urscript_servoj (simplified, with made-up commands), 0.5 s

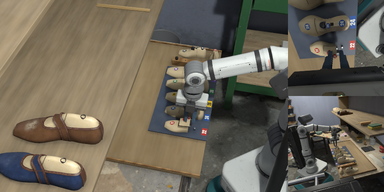R joints -61 -4 111 0 73 -79, 242 326 82, 0 0 -100, -65 -76 0, 17. Torso joints 38. Base. Camera -676 995 1293, 64 -33 -70, -46 -89 0
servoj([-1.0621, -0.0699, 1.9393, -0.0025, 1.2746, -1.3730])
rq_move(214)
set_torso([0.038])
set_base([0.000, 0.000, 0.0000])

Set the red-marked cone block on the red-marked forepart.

servoj([-1.0663, -0.0627, 1.9552, -0.0035, 1.2501, -1.3730])
rq_move(255)
